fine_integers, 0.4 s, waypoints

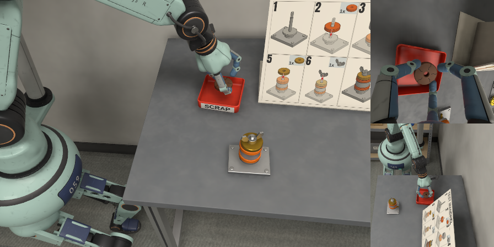R 493 250 62, 34 24 -91, 87 -44 21, 45, tips 0 -35 147, 18 10 143, -30 19 146. Base. Camera 511 -375 624, -16 62 -77, 99 14 -9
49301,25036,6210,-25617,-16505,-6639,4474,0,-3488,14683,1791,1024,14259,-3004,1911,14638,0,0,0

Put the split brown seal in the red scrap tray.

49802,25442,2458,-25600,-16513,-6728,2923,0,-2459,14325,1734,1021,14196,-2048,558,14211,-63,-25,0
